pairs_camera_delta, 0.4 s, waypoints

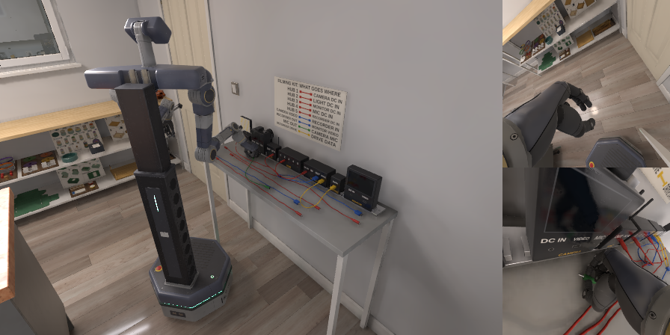R 12 -61 1799, 7 83 56, 98 5 -19, 0, tips 13 39 105, 19 61 108, 6 45 63, -10 43 56, -22 42 51. L -532 -217 1901, 25 88 40, 73 10 -68, 23, tips 15 -28 124, 23 -66 125, 6 -66 125, -10 -40 66, -21 -39 60. Base. Camera 835, -5 -87 -49

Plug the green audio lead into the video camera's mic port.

R: position x=+0 y=+1 z=+1 rotation rx=-0.1 ry=-0.1 rz=+0.1 grip=+6 thumb thumb_x=+1 thumb_y=-5 thumb_z=+0 index index_x=-2 index_y=+5 index_z=+0 middle middle_x=+0 middle_y=-1 middle_z=+0 ring ring_x=+0 ring_y=-1 ring_z=+0 little little_x=+0 little_y=+0 little_z=+0 | L: position x=+0 y=+0 z=+0 thumb thumb_x=+0 thumb_y=+0 thumb_z=+0 middle middle_x=+0 middle_y=+0 middle_z=+0 ring ring_x=+0 ring_y=+0 ring_z=+0 little little_x=+0 little_y=+0 little_z=+0 | base forward=+0 left=+0 turn_left=+0.0
